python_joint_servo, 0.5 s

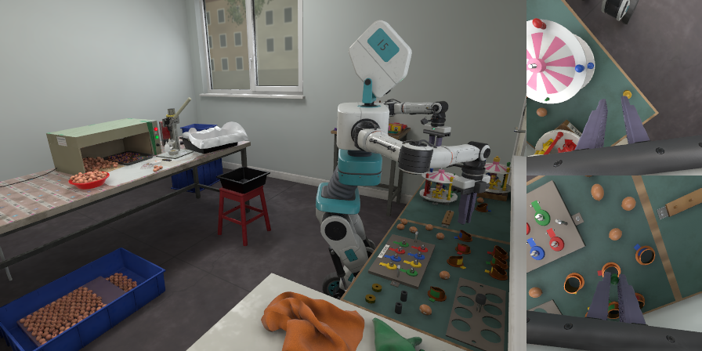R joints 90 71 -95 114 -92 85 -82, 401 -338 878, 0 0 -100, 82 57 0, 14. L joints 91 60 -84 108 -87 96 -97, 438 289 942, 0 0 -100, -57 82 0, 26. Torso joints 339. Base. Camera -53 -1536 1448, -23 92 -33, 97 22 -4
right.servo_j([1.577, 1.241, -1.665, 1.991, -1.604, 1.490, -1.426])
right.gripper.move(0.014)
left.servo_j([1.590, 1.040, -1.475, 1.876, -1.525, 1.673, -1.696])
left.gripper.move(0.026)
torso.move(0.339)
base.move(0.000, 0.000, 0.000)

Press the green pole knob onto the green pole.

right.servo_j([1.577, 1.245, -1.665, 1.993, -1.606, 1.487, -1.428])
right.gripper.move(0.000)
left.servo_j([1.590, 1.035, -1.475, 1.871, -1.526, 1.675, -1.696])
base.move(0.000, 0.000, 0.202)
